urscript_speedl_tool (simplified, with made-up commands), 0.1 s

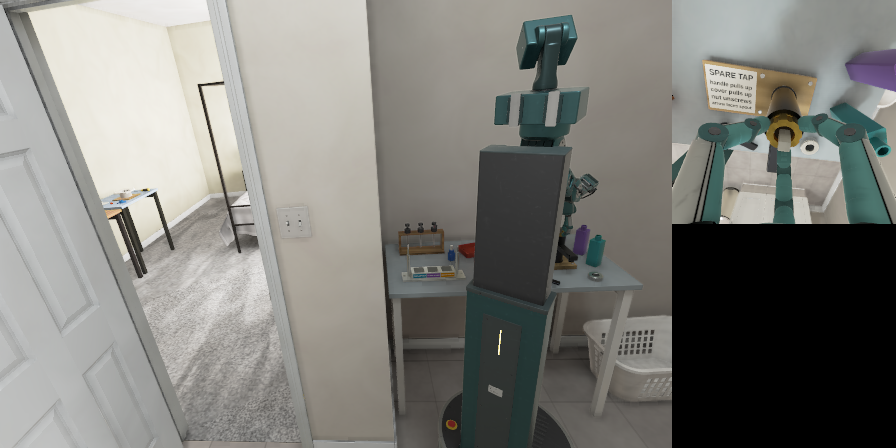R 956 739 1448, 0 100 0, 89 0 -45, 38, tips 0 -28 151, 24 14 152, -24 14 152. Base. Camera 911, -4 38 92, 99 11 0

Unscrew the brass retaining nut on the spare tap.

speedl(in_tool([0.006, 0.003, -0.002, 0.01, 0.01, 1.78]), a=5)
rq_move(182)
set_thumb([0.000, -0.016, 0.001])
set_index([0.017, 0.009, 0.001])
set_middle([-0.019, 0.007, 0.000])
set_base([0.000, 0.000, 0.00])
